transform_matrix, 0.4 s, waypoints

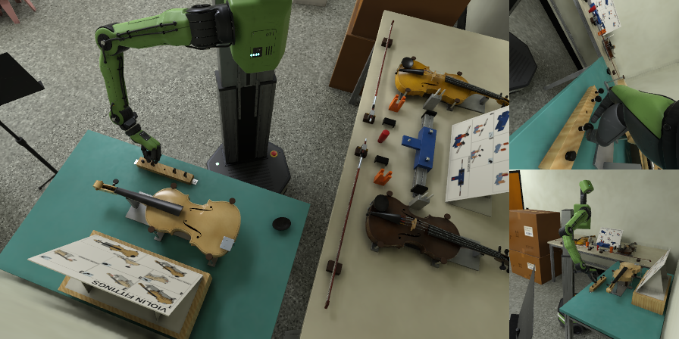R 182 -460 65, 47 -16 -87, 46 88 8, 6, tips 15 32 124, 15 62 125, 6 44 74, -10 40 66. Base. Camera 907 -223 1289, -44 13 -89, 22 98 3
matrix: -0.756 0.460 0.466 0.182 0.437 0.885 -0.163 -0.460 -0.487 0.080 -0.870 0.065; gripper: 0.006; thumb: 0.015 0.032 0.124; index: 0.015 0.062 0.125; middle: 0.006 0.044 0.074; ring: -0.010 0.040 0.066
base: 0.000 0.000 0.000

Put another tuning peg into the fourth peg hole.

matrix: -0.724 0.521 0.451 0.182 0.490 0.850 -0.195 -0.459 -0.485 0.080 -0.871 0.056; gripper: 0.007; thumb: 0.015 0.031 0.124
